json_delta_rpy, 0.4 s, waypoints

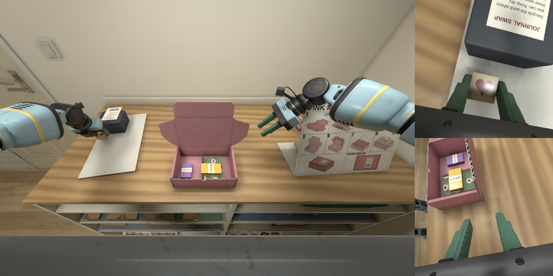R 547 -219 173, -1 64 -77, 100 1 0, 38. L 631 520 63, 42 7 -90, 16 -99 0, 39. Base. Head 0 46. Camera 115 0 568, 70 0 -72, 0 -100 0

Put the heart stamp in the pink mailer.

{"right": {"position": {"x": -0.3, "y": -0.2, "z": -0.4}}, "left": {"position": {"x": -4.9, "y": -6.4, "z": 57.4}, "rotation": {"roll": 0.0, "pitch": 0.1, "yaw": -1.5}, "grip": 0.30}}
